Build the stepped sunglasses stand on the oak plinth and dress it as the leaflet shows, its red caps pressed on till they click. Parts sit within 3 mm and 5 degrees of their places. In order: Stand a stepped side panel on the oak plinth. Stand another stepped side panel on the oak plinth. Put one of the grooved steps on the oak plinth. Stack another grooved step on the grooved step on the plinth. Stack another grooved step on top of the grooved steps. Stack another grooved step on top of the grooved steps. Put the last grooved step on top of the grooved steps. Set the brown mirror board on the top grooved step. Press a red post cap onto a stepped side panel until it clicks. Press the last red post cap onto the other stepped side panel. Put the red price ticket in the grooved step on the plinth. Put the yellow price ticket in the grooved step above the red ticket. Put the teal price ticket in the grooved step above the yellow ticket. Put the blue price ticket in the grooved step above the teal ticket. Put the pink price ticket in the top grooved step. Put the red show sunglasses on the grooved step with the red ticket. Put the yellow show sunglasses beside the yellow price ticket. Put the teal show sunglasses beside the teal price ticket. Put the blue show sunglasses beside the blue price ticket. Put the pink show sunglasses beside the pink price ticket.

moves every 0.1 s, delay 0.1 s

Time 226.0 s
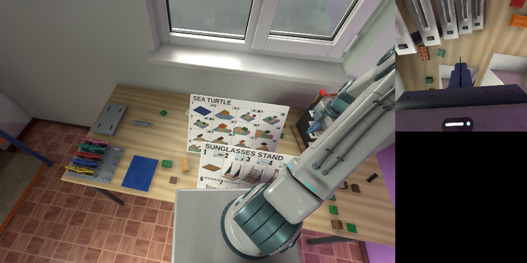C557 R625674365488599500507500400001e595552317 E500557

R520503503
R520502503
R520503502500499500500
R520503502
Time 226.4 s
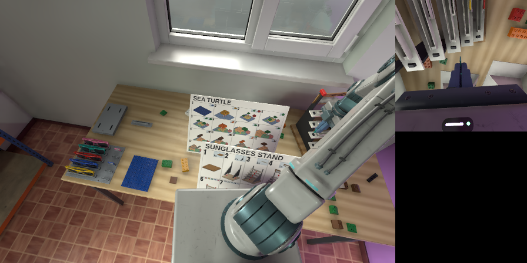C557 R634675367488599499508500400001e599557318 E500557

R520503503
R520503503
R520504502500499500500
R521503502
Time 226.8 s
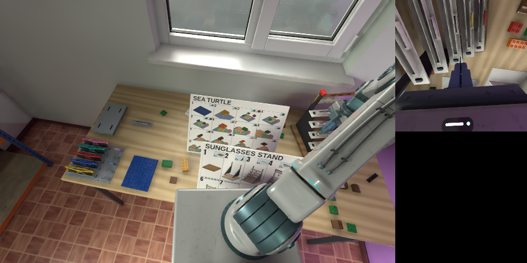C557 R644676368487599499509500400001e604562318 E500557

R520503503
R520503503500499501500
R520503503
R520504502
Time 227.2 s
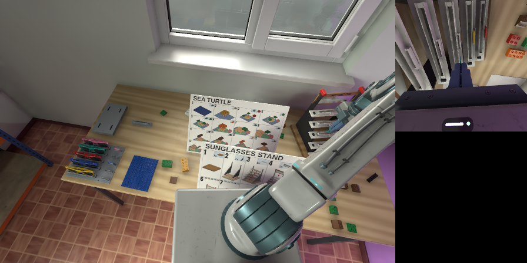C557 R652678369486599499510500400001e608569319 E500557

R519504502
R514509502
R508513501e503514505
R503510501
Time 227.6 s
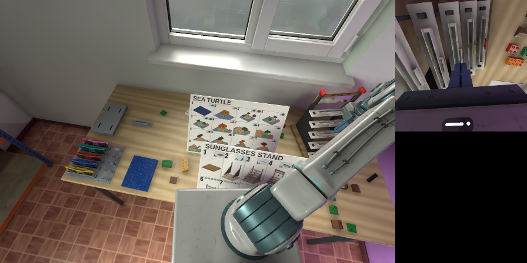C557 R658681370486599499509500400001e611576320 E500557

R500503501
hold
R500500499500499500500
hold
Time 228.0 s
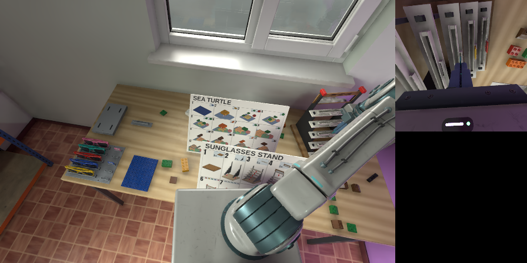C557 R658682370486599499510500401001e611577320 E500557

hold
R500503500
R499506501
R500506501
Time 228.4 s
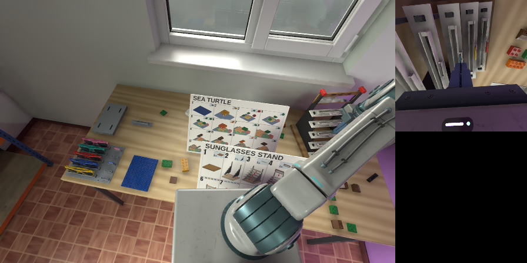C557 R658683370486599499510500401001e611578320 E500557

R500505501
R502503500
R502501500500500499500
R501501500501500496500
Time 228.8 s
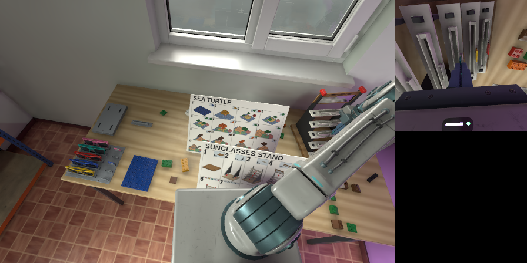C557 R658685370487599499510500401001e611579321 E500557

R499501500501500493500
R499501500501500492500
R499502500501500492500
R499503500500500494500
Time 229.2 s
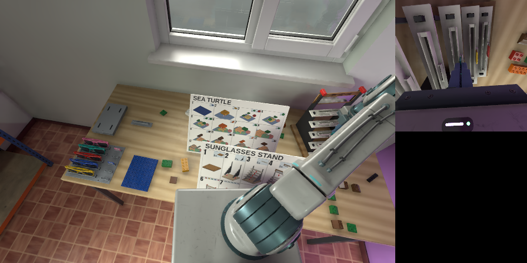C557 R658686370499600501511501401001e608574322 E500557

R499504500
hold
hold
R499500500
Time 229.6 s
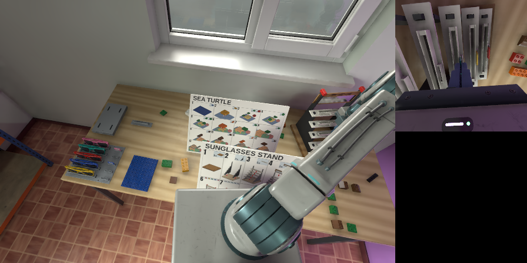C557 R658687370500600500510500401001e607574323 E500557

hold
R500500500500500500513
R500500500
hold
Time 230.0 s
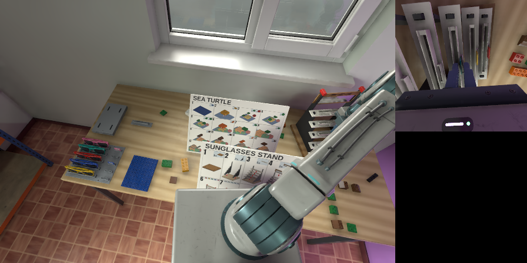C557 R658687370500600500510500401014e607574323 E500557

hold
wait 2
R500492500
R498484499
R490483497
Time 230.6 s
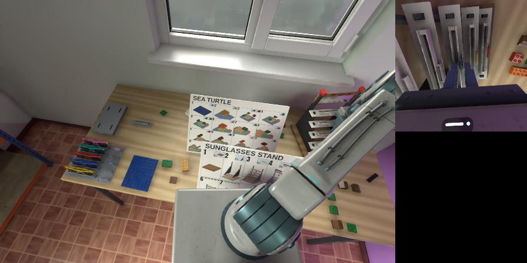C557 R658684370500600500510500401014e606571322 E500557

R480487494500501500500
R473489493
R470489492500501500500
R463488490500501500500
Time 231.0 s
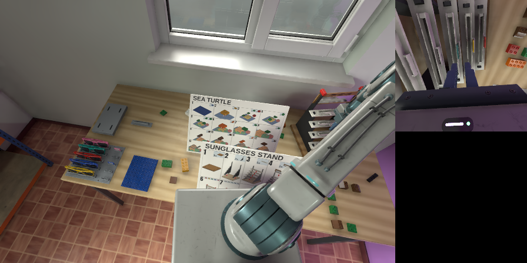C557 R649679368500600500510500400014e601561320 E500557

R456487489500502500500
R449487490500502500500
R447488491500502501500
R446490491e469473499
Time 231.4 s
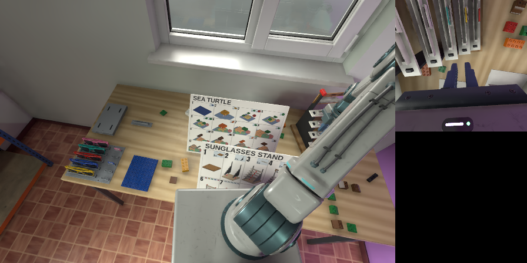C557 R629673363501600501507501400014e590547318 E500557

R445491492500502500500e467476500
R444492494e468479499
R444494494499502501500e469482499
R445496495499502501500
